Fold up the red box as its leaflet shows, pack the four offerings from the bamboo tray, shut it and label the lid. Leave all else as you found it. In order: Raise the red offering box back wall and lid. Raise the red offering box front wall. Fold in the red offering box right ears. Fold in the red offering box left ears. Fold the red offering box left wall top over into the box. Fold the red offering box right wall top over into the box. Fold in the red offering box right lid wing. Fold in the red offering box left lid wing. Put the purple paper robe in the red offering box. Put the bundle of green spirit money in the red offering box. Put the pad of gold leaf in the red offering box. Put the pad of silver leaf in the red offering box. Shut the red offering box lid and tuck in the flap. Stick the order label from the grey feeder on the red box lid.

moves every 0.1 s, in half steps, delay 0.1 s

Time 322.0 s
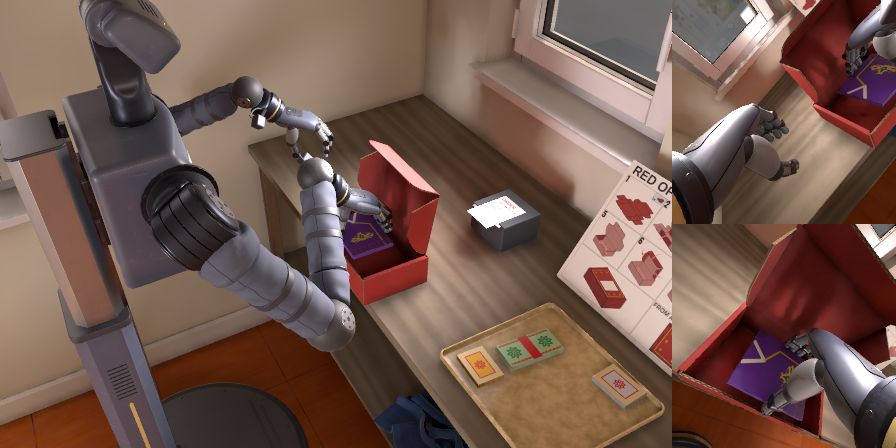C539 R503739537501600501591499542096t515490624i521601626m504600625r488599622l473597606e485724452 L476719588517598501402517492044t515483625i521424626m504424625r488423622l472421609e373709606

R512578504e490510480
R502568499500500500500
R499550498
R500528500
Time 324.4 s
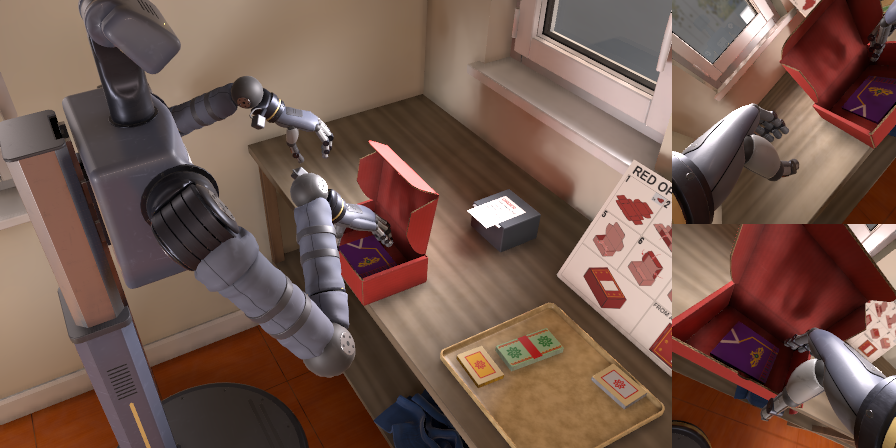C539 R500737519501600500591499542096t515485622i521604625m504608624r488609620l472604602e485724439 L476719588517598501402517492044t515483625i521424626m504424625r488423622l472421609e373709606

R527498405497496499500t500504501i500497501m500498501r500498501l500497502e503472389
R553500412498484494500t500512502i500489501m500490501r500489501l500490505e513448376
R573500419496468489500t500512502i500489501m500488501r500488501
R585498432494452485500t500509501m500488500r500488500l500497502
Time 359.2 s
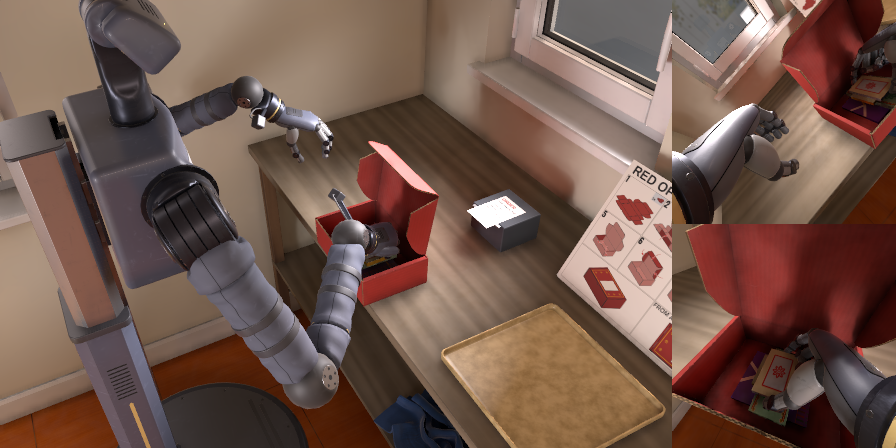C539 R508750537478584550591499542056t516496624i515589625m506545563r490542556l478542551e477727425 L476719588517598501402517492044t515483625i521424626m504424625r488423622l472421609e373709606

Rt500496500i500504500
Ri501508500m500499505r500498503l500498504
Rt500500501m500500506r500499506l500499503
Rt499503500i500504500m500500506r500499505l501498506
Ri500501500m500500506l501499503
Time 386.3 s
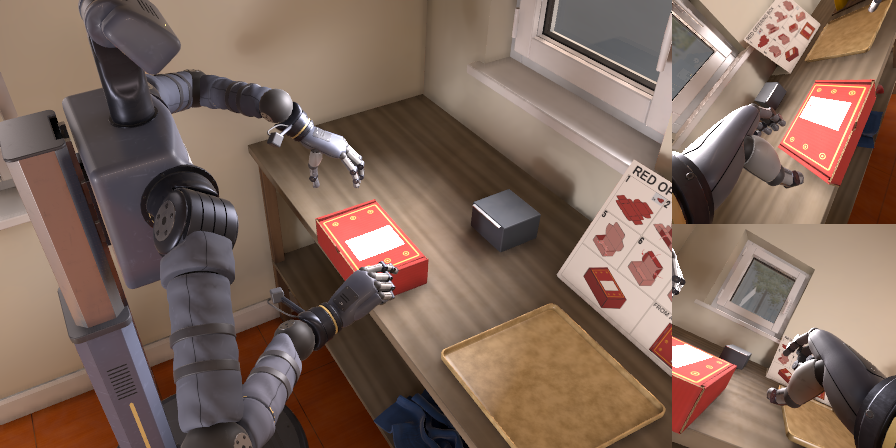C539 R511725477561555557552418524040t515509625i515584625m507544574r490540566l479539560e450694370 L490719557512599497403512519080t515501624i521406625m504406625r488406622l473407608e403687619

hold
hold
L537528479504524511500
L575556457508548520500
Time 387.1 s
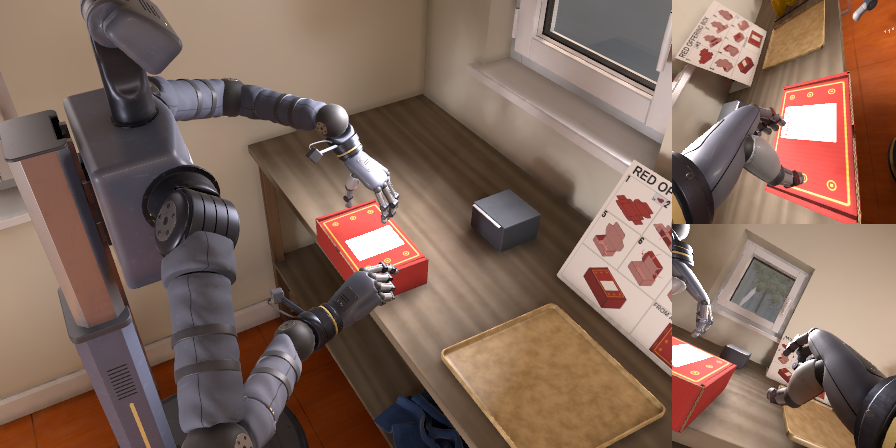C539 R511725477561555557552418524040t515509625i515584625m507544574r490540566l479539560e450694370 L509734546494600502418494556080t515501624i521406625m504406625r488406622l473407608e427689609

L508546488
L501536497
L498524501m500498501
L497522503
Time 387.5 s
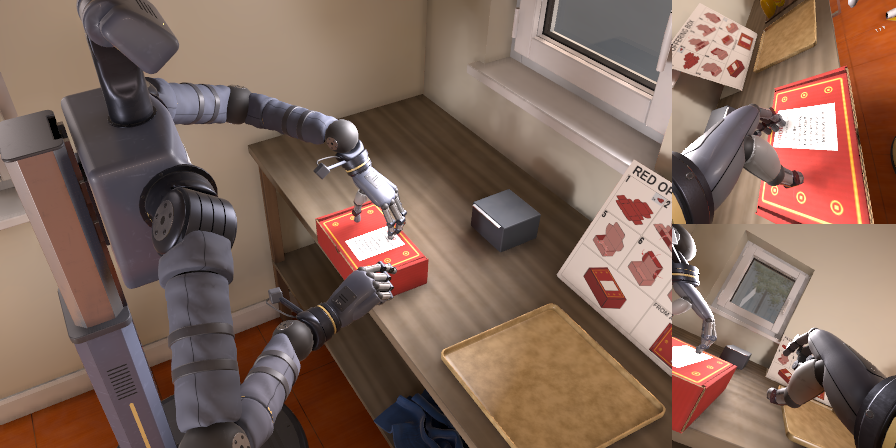C539 R511724477561555557551418524040t515509625i515584625m507544574r490540566l479539560e450694370 L511740543496600503419495559079t515501624i521406625m504409624r488406622l473407608e431692605

L497522503m500496502
Lm500495502
L495516504i500498500m500494502
L491490506503498507500
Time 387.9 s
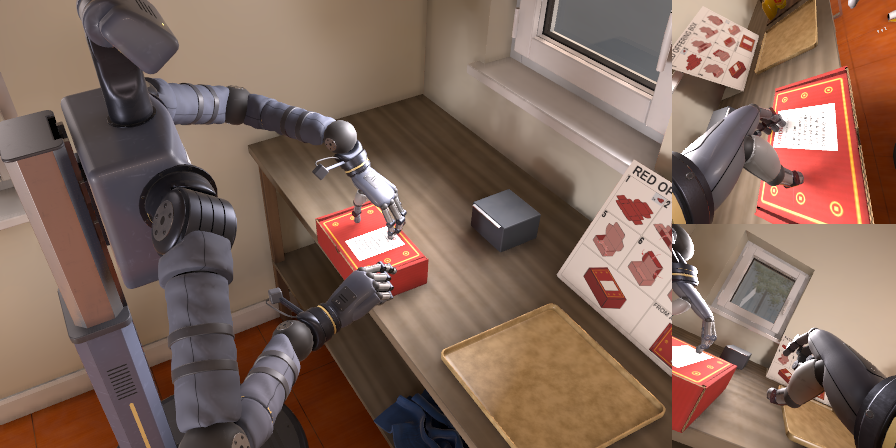C539 R511725477561555557552418524040t515509625i515584625m507544574r490540566l479539560e450694370 L511740543497600502419497559079t515501624i521407625m504409624r488406622l473407608e430693605

L487462510500494506500m500494502
L475446519497486499500i500501500
L459446527497478493500i500501500m500502499
L451456533496474491500m500503499
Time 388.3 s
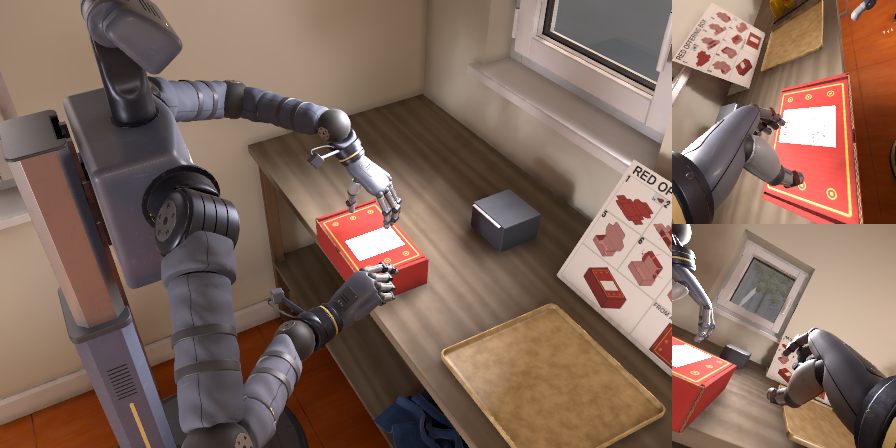C539 R511725477561555557552418524040t515509625i515584625m507544574r490540566l479539560e450694370 L507732545497600501415497553082t515501624i521406625m504402626r488406622l473407608e428690608

L451464535496472489500
L455470533496472489500
L454470531496472491500
L454468531496472491500
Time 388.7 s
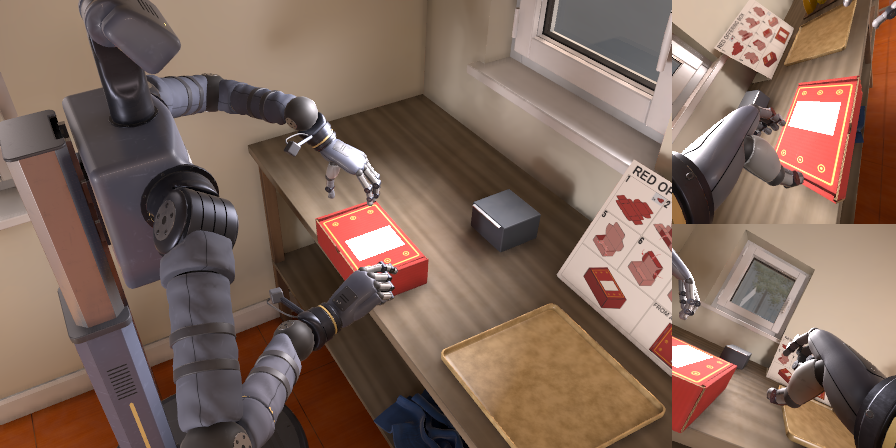C539 R511725477561555557552418524040t515509625i515584625m507544574r490540566l479539560e450694370 L497724553506600498406506534081t515501624i521406625m504405625r488406622l473407608e414689615

L458468530496474489500
L475482519498484494500
L491494506499494498500
hold
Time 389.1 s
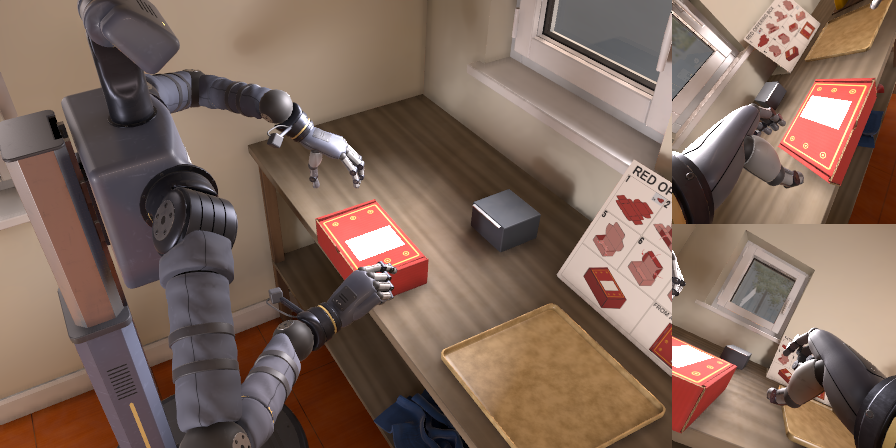C539 R511725477561555557552418524040t515509625i515584625m507544574r490540566l479539560e450694370 L490719558512599497403513519081t515501624i521406625m504405625r488406622l473407608e403687619

hold
hold
hold
L496518452494508481500
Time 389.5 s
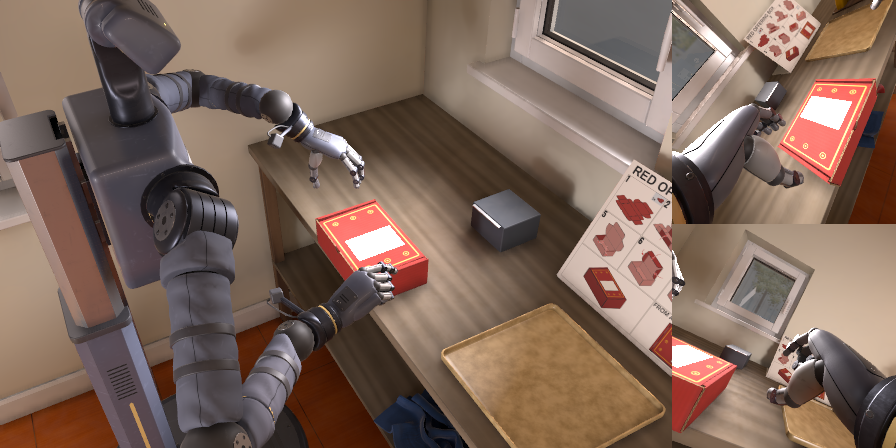C539 R511725477561555557552418524040t515509625i515584625m507544574r490540566l479539560e450694370 L490719557512599497403513519081t515501624i521406625m504405625r488406622l473407608e403687619

L492534404488516460500e474566474
L485542383486520449500e464588458
L485542387487518451500e457596446
L494552410488514464500
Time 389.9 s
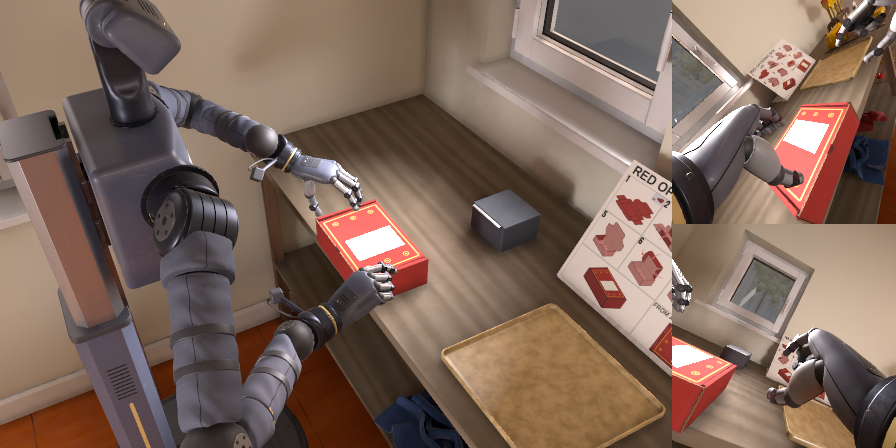C539 R511725477561555557552418524040t515509625i515584625m507544574r490540566l479539560e450694370 L489726538539591487413541527081t515501624i521406625m504405625r488406622l473407608e398699614

L509564436493508477500
L523570461497504488500
L532566477
L535540495
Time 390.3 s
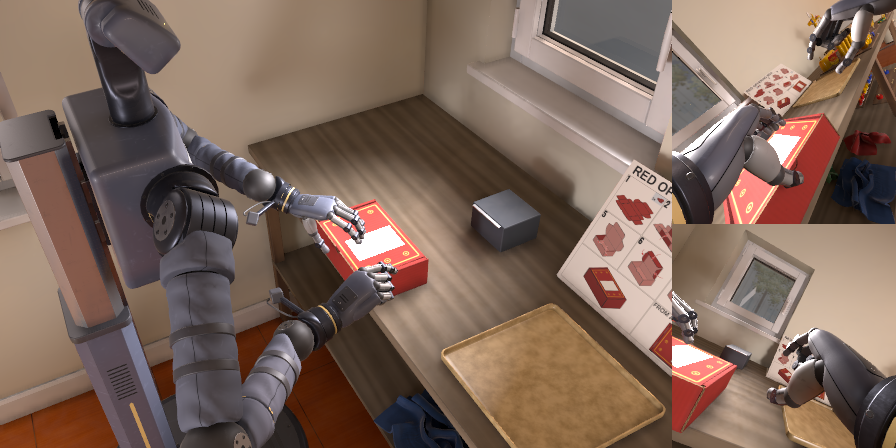C539 R511725477561555557552418524040t515509625i515584625m507544574r490540566l479539560e450694370 L492739525551584480422555529081t515501624i521406625m504405625r488406622l473407608e393715601

L534514510
L535502518
L531496518
L509476512
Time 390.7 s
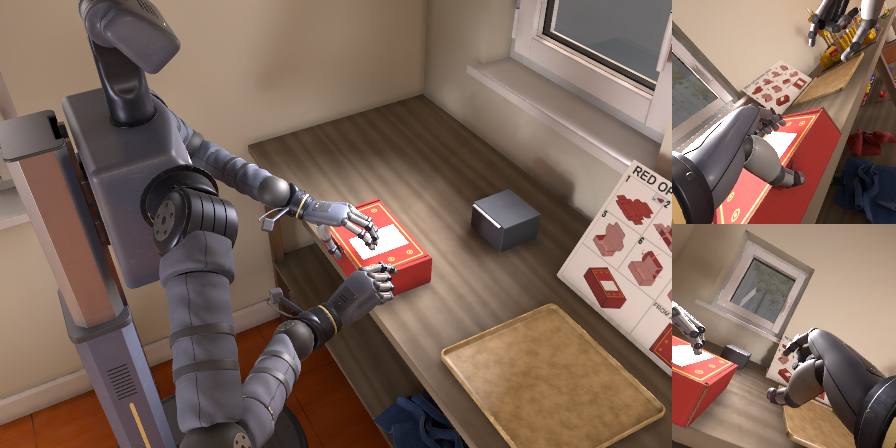C539 R511725477561555557552418524040t515509625i515584625m507544574r490540566l479539560e450694370 L500743526551584480421554529081t516502624i521406625m504405625r488406622l473407608e397717599

L483452507t498498500e502476527
L480432519501498504500
L488422539503494512500
L496424564506488521500
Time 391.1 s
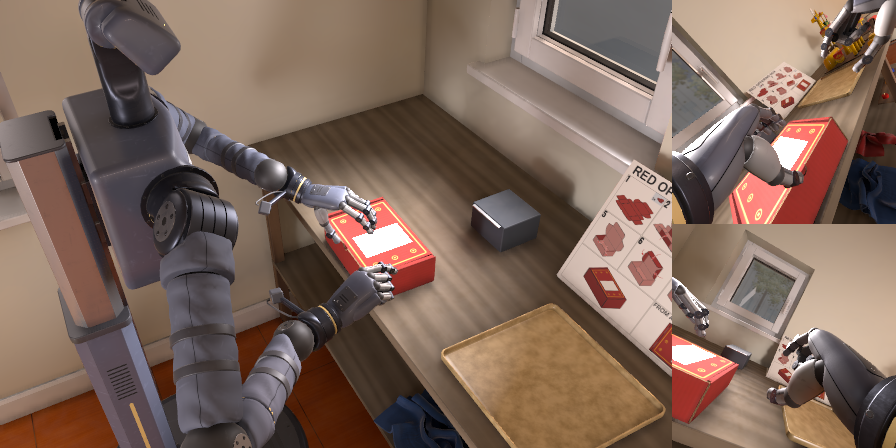C539 R511725477561555557552418524040t515509625i515584625m507544574r490540566l479539560e450694370 L498731530549585481420553529080t515500624i521406625m504405625r488406622l473407608e400712604

L497434583508484531500
L496440592510482537500
L494446588510482537500
L496466553507488523500t500501500
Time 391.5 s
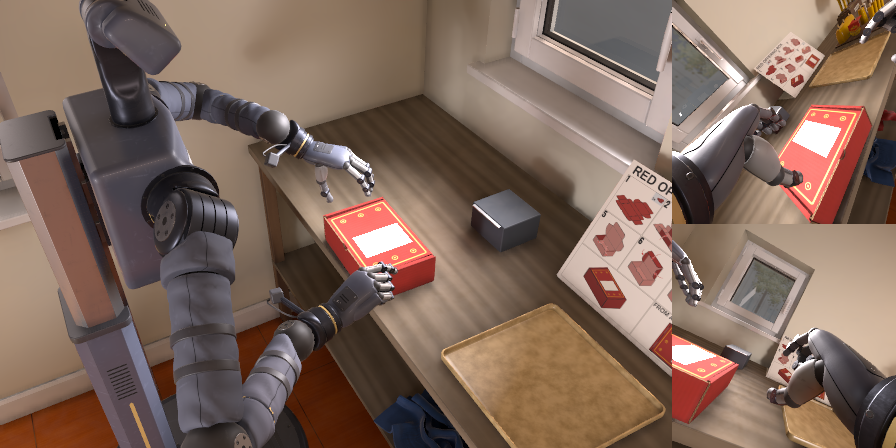C539 R511725477561555557552418524040t515509625i515584625m507544574r490540566l479539560e450694370 L496718549530595492407531521080t514500624i521406625m504405625r488406622l473407608e404694616

L499488518
hold
hold
hold
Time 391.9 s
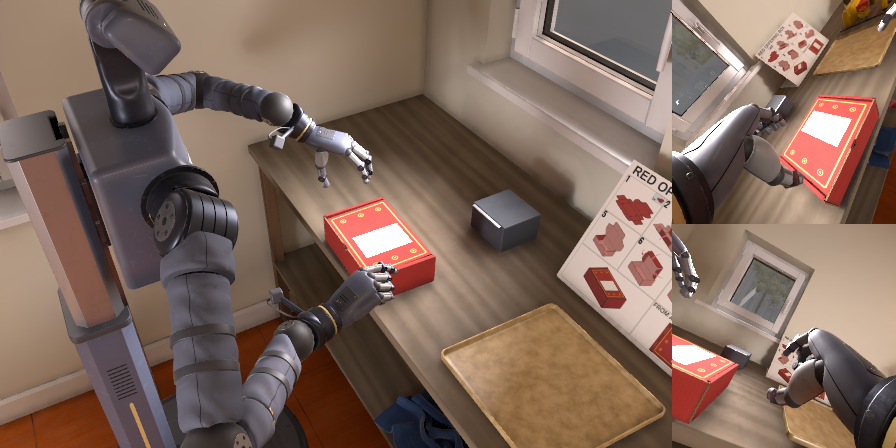C539 R511725477561555557552418524040t515509625i515584625m507544574r490540566l479539560e450694370 L495715553524597495405524518081t514501624i521406625m504405625r488406622l473406608e406688618

hold
hold
hold
hold
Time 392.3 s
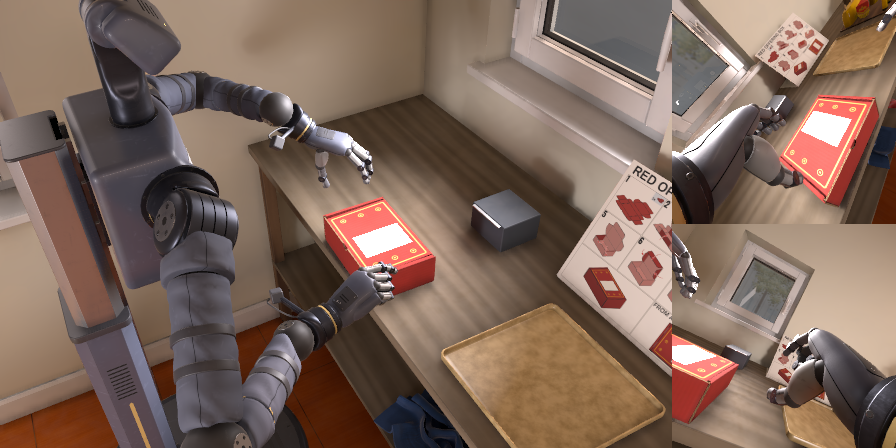C539 R511725477561555557552418524040t515509625i515584625m507544574r490540566l479539560e450694370 L495715553524597495405524518081t514501624i521406625m504405625r488406622l473406608e406688618

hold
hold
hold
hold
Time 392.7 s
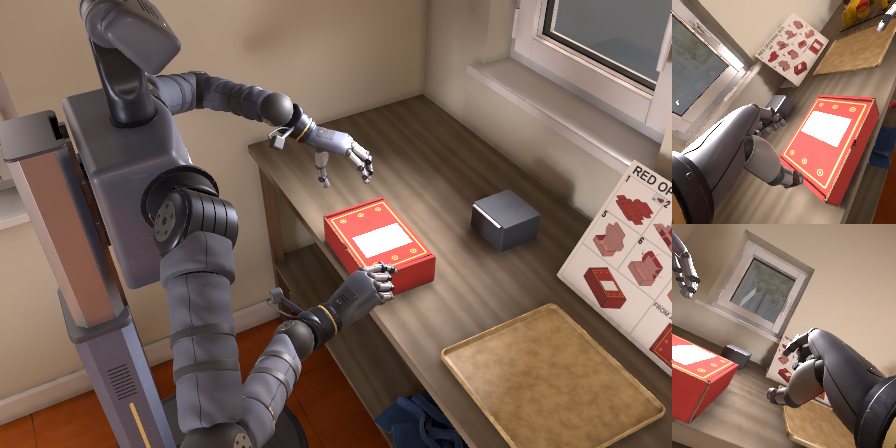C539 R511725477561555557552418524040t515509625i515584625m507544574r490540566l479539560e450694370 L495715553524597495405524518081t514501624i521406625m504405625r488406622l473406608e406688618

done
